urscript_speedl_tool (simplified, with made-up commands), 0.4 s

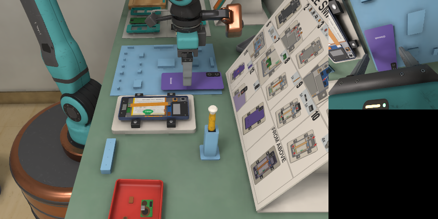R 41 459 674, 0 100 0, 0 0 100, 84. Camera 1364, -2 66 75, 100 3 0

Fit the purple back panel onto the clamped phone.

speedl(in_tool([0.000, 0.001, 0.002, 0.00, 0.01, 0.01]), a=5)
rq_move(59)
